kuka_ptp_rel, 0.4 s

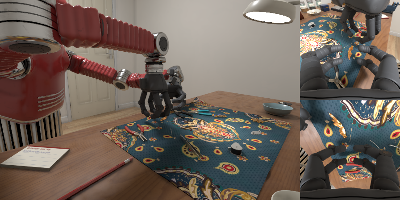R joints 124 40 -105 93 -82 88 -72, 611 -231 25, 3 -9 -100, 55 -83 9, 15, tips 18 -15 131, 18 15 131, -18 15 130, -18 -15 131. L joints 86 -1 -45 46 -76 80 -161, 660 -149 43, -24 -88 -42, -96 27 0, 34, tips 18 25 131, 18 -25 131, -18 -25 131, -18 25 131. Torso joints 186. Camera 594 -757 222, 0 97 -25, 100 1 2

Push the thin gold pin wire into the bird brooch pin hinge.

R: PTP_REL {A1 -0.87, A2 1.65, A3 1.25, A4 -0.91, A5 2.90, A6 -0.90, A7 2.80}
R: GRIP(14.4)
L: PTP_REL {A1 3.10, A2 3.06, A3 -4.65, A4 7.67, A5 -5.47, A6 -0.92, A7 11.85}
L: GRIP(33.8)
